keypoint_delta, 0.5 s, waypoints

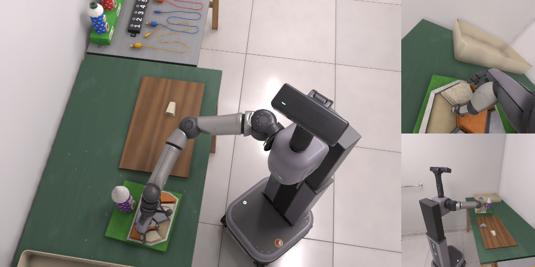R -217 1669 387, 25 93 -25, -70 0 -72, 39, tips 12 4 104, 12 75 105, 5 37 56, -9 35 49. Base. Camera 2614, -1 89 45, 100 1 0

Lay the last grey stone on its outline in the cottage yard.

R500488502505501503496501495t501495500i500505500m500500505r501499506 B500500500
